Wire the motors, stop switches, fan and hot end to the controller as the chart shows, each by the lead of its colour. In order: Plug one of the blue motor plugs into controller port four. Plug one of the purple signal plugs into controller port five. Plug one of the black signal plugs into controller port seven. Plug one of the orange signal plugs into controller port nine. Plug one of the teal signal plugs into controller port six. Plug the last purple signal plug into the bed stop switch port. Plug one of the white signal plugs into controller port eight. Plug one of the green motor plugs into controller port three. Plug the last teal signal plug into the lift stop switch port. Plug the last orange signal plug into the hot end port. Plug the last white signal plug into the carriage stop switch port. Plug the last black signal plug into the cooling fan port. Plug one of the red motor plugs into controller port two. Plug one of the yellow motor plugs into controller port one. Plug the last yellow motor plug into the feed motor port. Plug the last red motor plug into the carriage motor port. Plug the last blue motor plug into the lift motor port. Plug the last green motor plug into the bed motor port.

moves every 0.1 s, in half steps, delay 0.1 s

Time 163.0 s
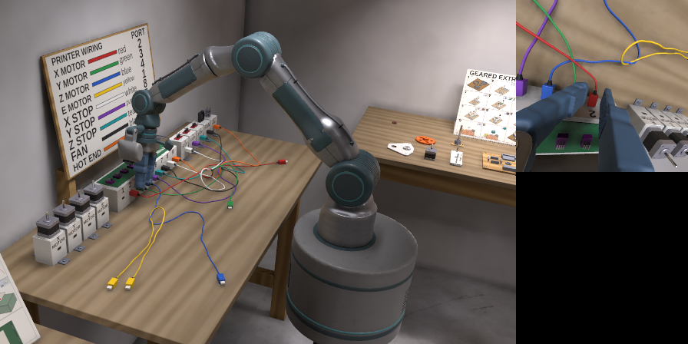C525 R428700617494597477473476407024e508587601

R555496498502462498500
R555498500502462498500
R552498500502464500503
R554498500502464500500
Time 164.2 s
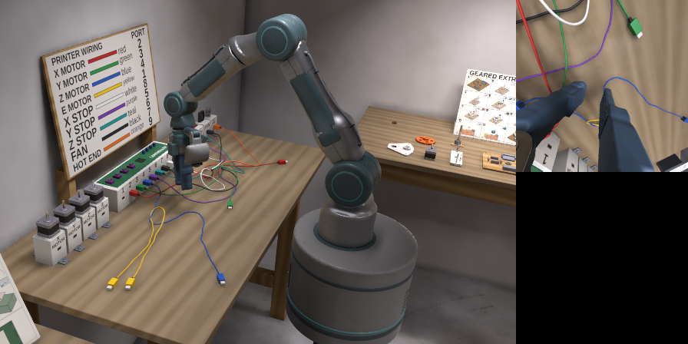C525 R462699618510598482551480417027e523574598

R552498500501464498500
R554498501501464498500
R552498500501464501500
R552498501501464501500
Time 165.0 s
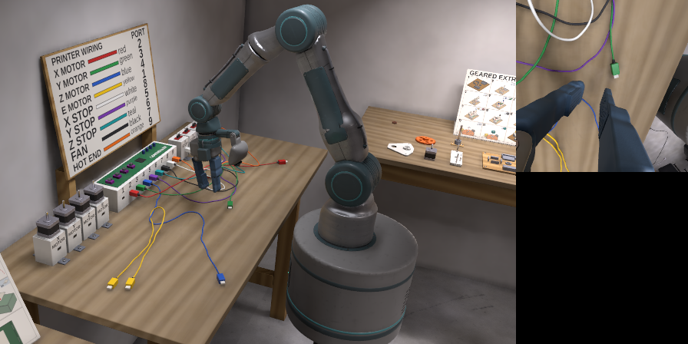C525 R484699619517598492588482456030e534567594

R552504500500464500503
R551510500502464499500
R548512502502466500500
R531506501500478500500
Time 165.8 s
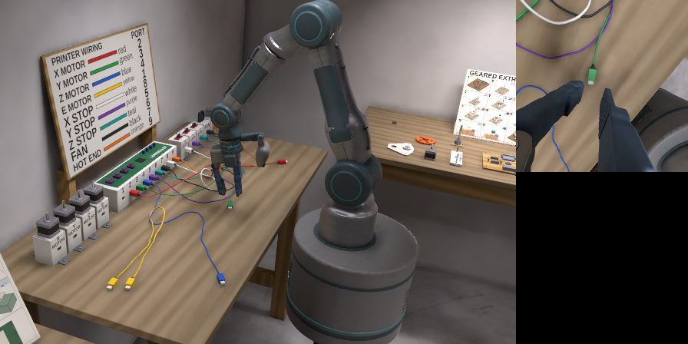C525 R499701619517599499598483492033e541564592

hold
R495496512500494500500
R488496527500486500500
R486496533500484500500
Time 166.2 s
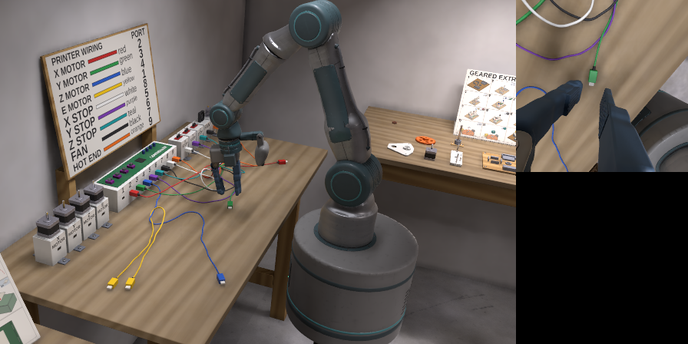C525 R498701621517599499598483495033e541564592

R487496530502484500500
R492496520502490500500
hold
hold
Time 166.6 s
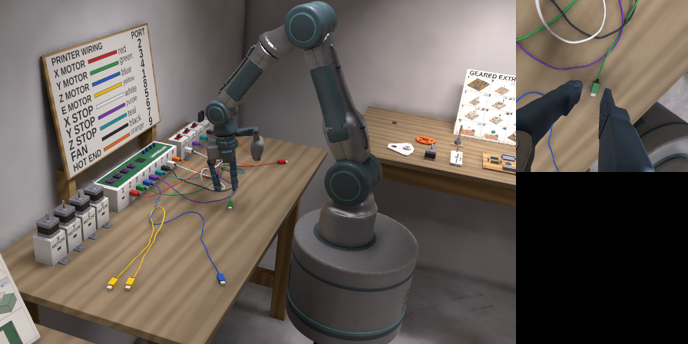C525 R495701627517598501598483504033e539565595

hold
R504496508500516500500
R509494518500532500500
R510492522500538502500
R512492521500538502500
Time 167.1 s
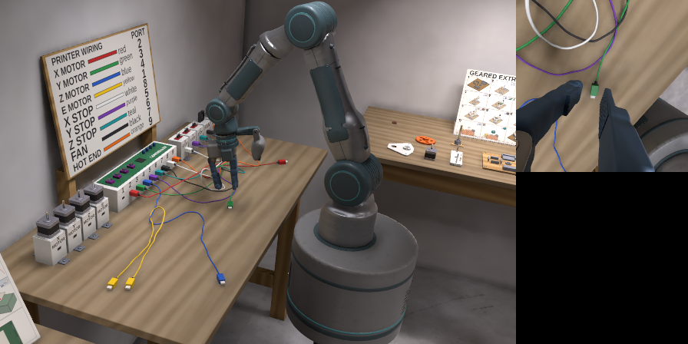C525 R496700629517598499598483493033e539565596

R511492521500538500500
R511492520500538500500
R509492522500538500500
R510492522500538500500
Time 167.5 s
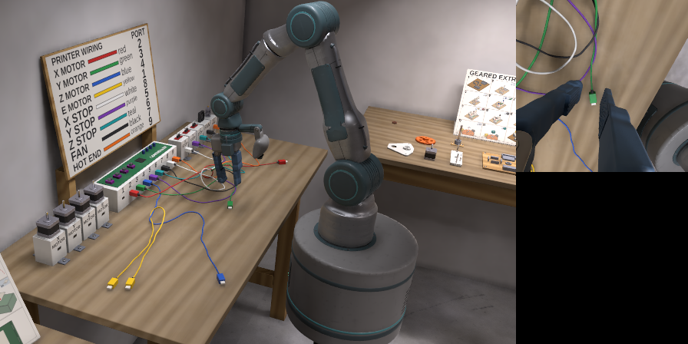C525 R498699634516599494592483465033e541566599

R510492522500538500500
R509492520500538500500
R509492521500538500500
R510492520500538500500
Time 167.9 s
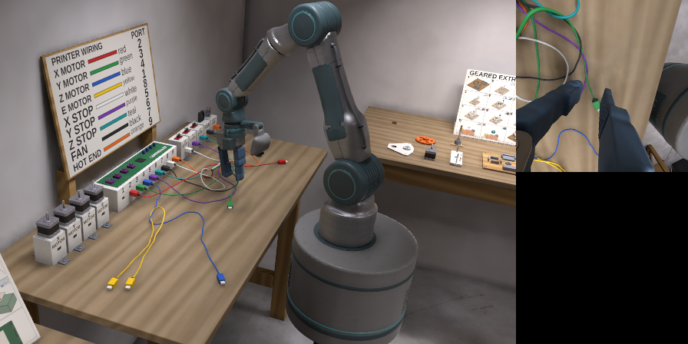C525 R500698639513599489578483440033e542566602

R510492520501538501500
R510492521501538501500
R509492520500538500500
R509492521500538500500
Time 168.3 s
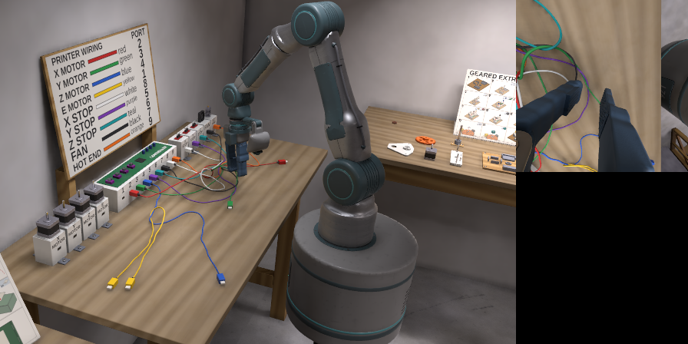C525 R502697644509599486557483420033e544566605

R510494522500538500500
R510492521500538500500
R509492521502538501500
R508492520502538501500
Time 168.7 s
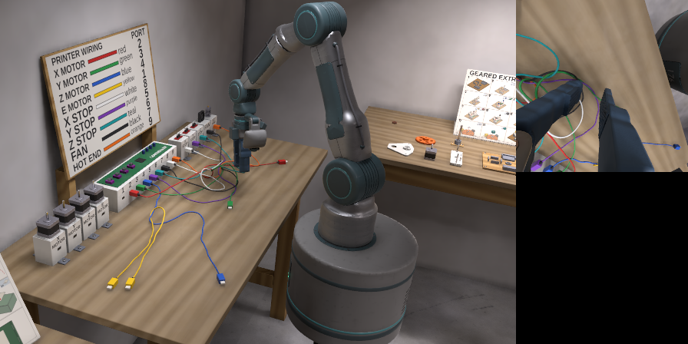C525 R503696649505598483531483407033e546566607

R509492521500538500500
R508492522500536500500
R510492521500536500500
R509492520500538500500
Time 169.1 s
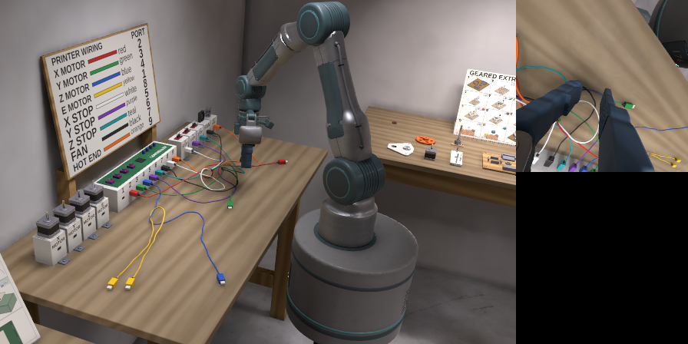C525 R505694654500599483503483402033e548566609

R509492522500538500500
R508492521502538500500
R510492521502538500500
R509492520501538502500
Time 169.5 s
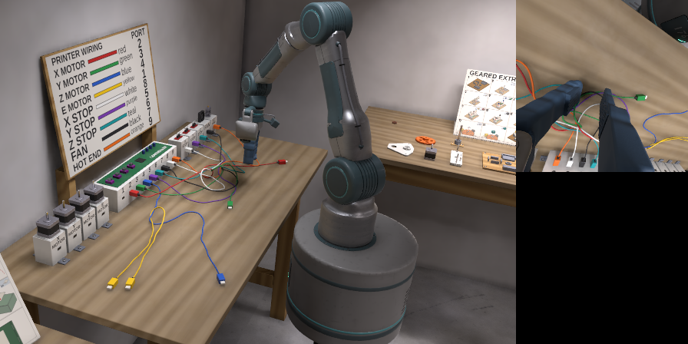C525 R506693659496599484475483405033e550566611

R510492522501538502500
R509492522500538500500
R509492522500538500500
R509492523500538500500
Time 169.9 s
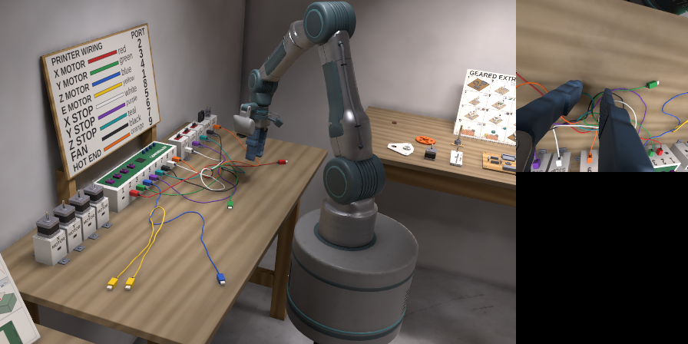C525 R508692665491599485448483416033e552566612

R508490521502538499500
R510490521503538500500
R510492521501536501500
R510492522501538501500
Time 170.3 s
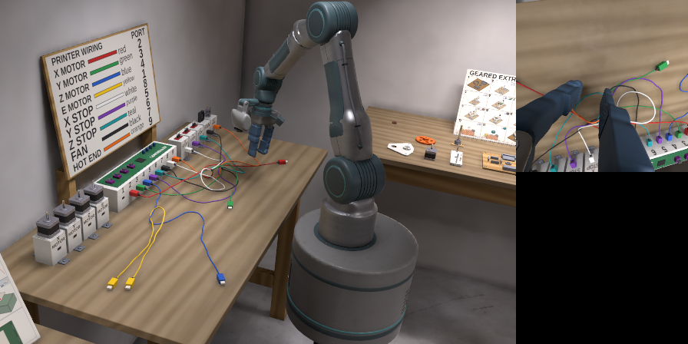C525 R510691670488599489426484435033e554566612

R509492525500538500500
R509492523500538500500
R509492521500538500500
R510492520502538501500
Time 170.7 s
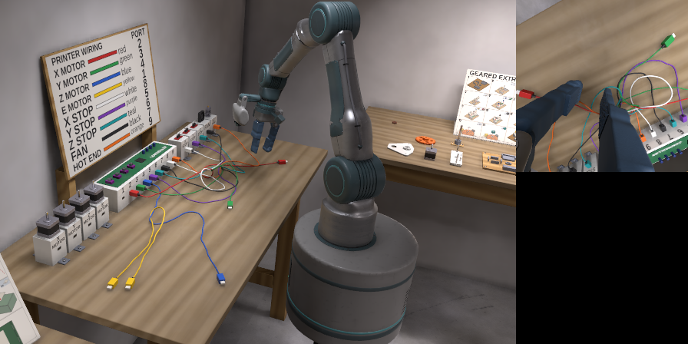C525 R512689675485599493411483458033e555566613

R510490523502538501500
R510490522500538500500
R509492523500536500500
R509492523502536500500
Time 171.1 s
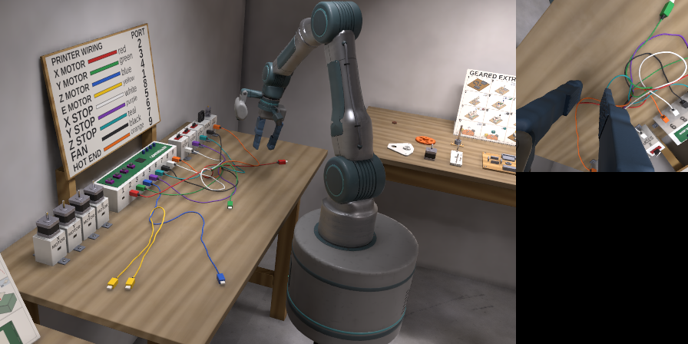C525 R514688681484599497402483486033e557566614

R510492523502538500500
R510492522500538502500
R509492521500538502500
R511492521502536500500
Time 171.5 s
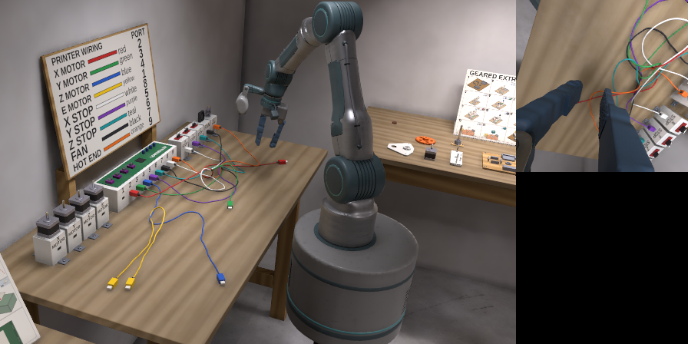C525 R515687686483599502402483514033e558566615

R506494511502522500500
hold
R501496497
hold
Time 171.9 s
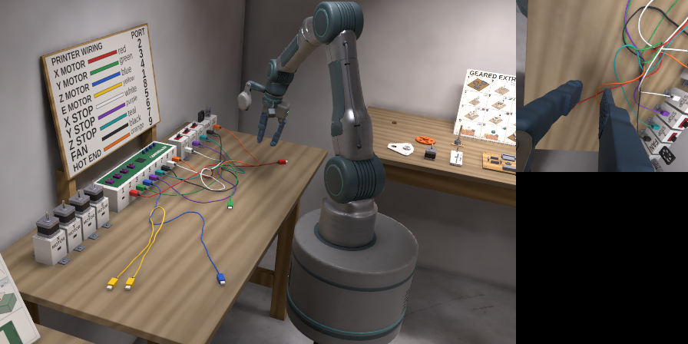C525 R517686689484599506406483531033e558566615

hold
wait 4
R504494507500516500500
R508492518500532500500
R511492524500538500500
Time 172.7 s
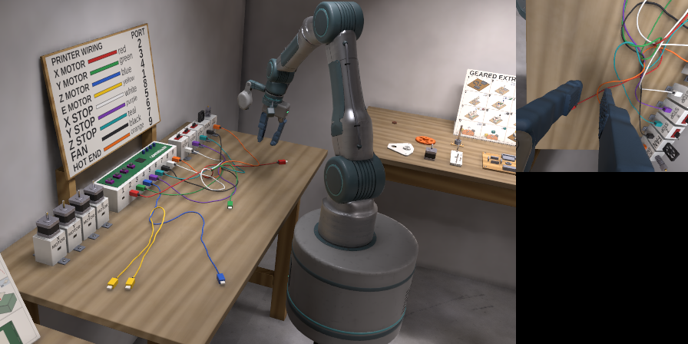C525 R517686691484599507409483538033e558566615

R512492521500540500500
R512492521500540500500
R510490522501538502500
R510492523501538502500
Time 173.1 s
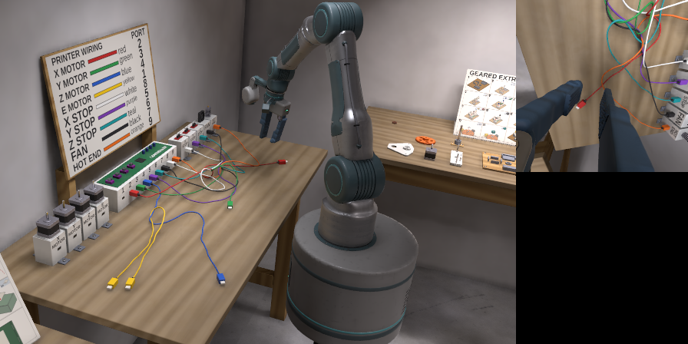C525 R519685696487599511424483563033e558567616

R510492520501534499500
R506494511501520499500
hold
R503496497
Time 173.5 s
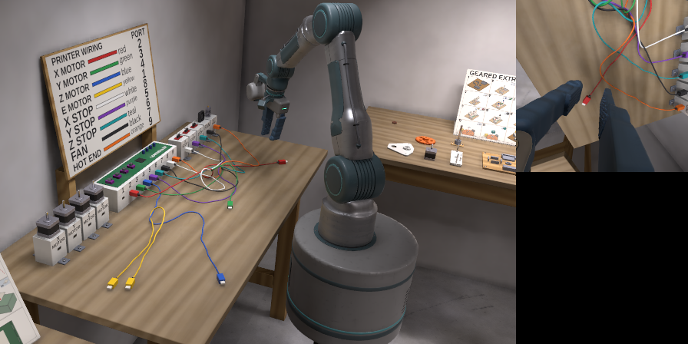C525 R521684700490599513438483577033e558568617

R503496497500500500500
hold
R497498495500498500500
R475502477502484501500
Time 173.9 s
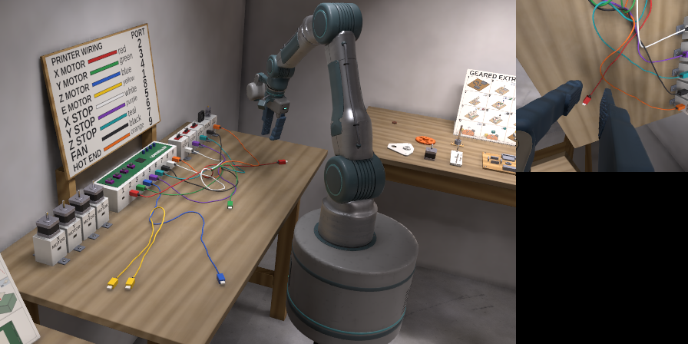C525 R521684700490599513438483577033e558568617

R453504459502470501497
R443504450500464500500
R441506449500464500500
R442508447500464500500
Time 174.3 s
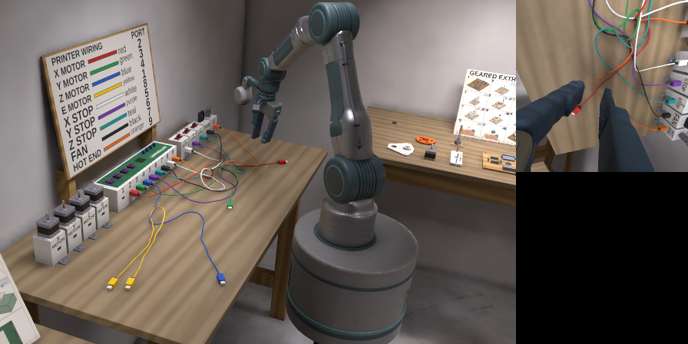C525 R510685692487599511423483562030e555567615

R440506447501462502500
R440506448499462503500
R442506447498464501500
R441506448498464501500
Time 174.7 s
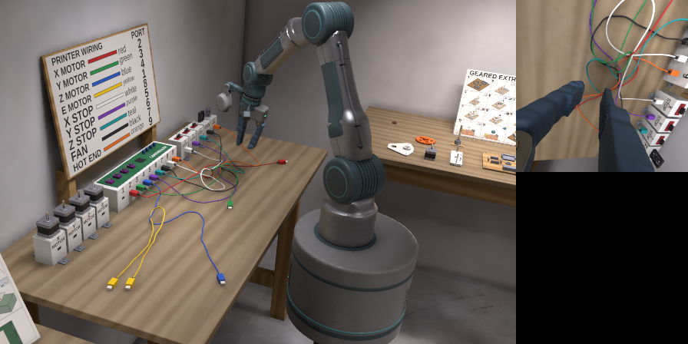C525 R497687681484598507409482538030e551567612

R440506448501462502497
R441506449501462502500
R441506447498462502500
R442504448498462502500
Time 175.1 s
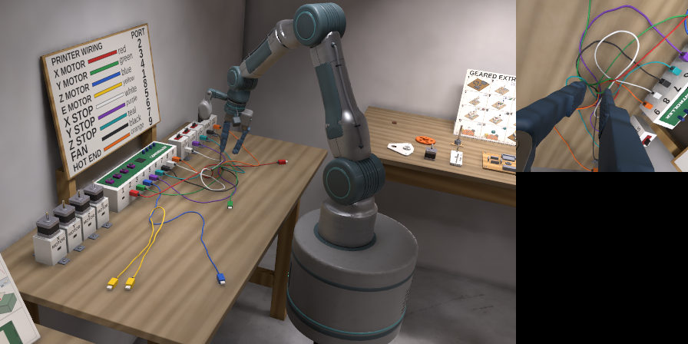C525 R484689670482598503402482511027e546568610

R442506446500464502500
R442506446500464500500
R441506448500462500500
R440506449500462502500
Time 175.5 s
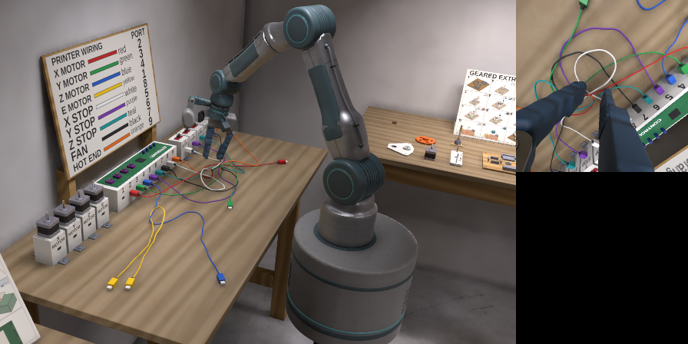C525 R471691659482598498403482483027e539569609

R442506448498464502497
R442504448498464501500
R443506447499462502500
R442506448499462502500
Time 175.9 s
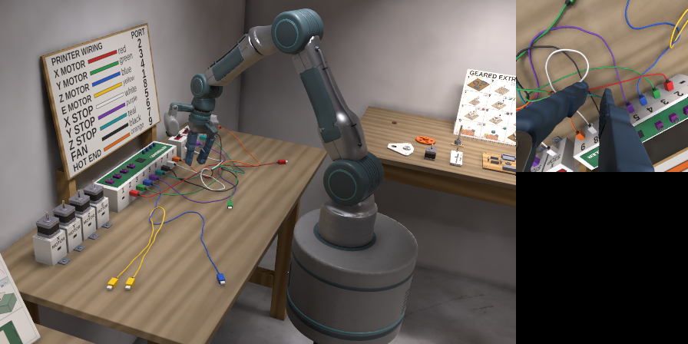C525 R458693648483598492412482457024e532572607

R442506448499464502500
R443506449499464502500
R442506447499462502500
R442506448499462502500
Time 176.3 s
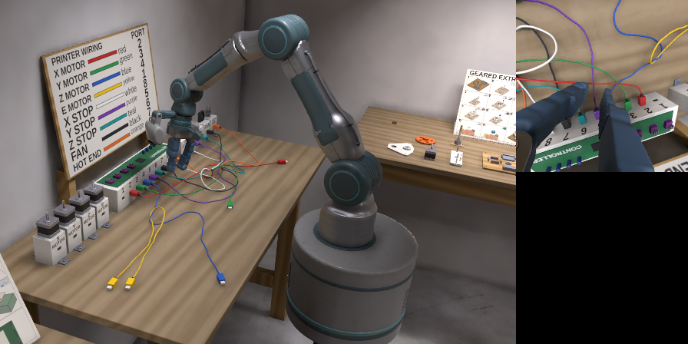C525 R445695637486598487428481434024e524576605

R443508449499464501500
R443506449500464500500
R443506448500464500497
R443506449498464501500
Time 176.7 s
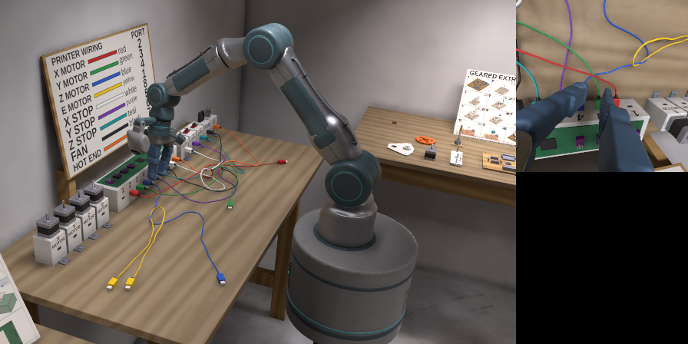C525 R432697626490598484449481416024e514582603

R449506453499466503500
R469502471499478503500
hold
hold
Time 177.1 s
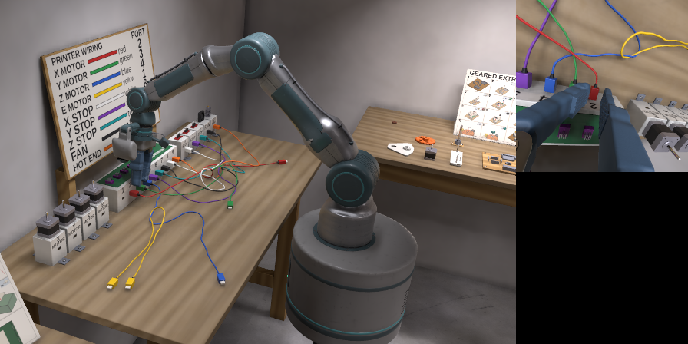C525 R423698618493598481467480408021e506588600

hold
R502498499500500500500
hold
hold
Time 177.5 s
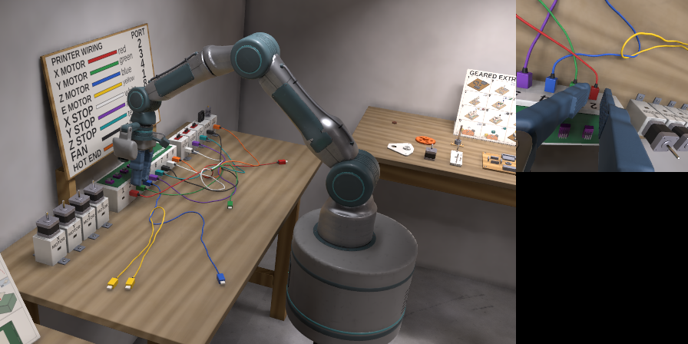C525 R423698618493598481467480408021e506588601

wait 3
R503498501
hold
hold
R502496499
hold
R500500500
R497518497
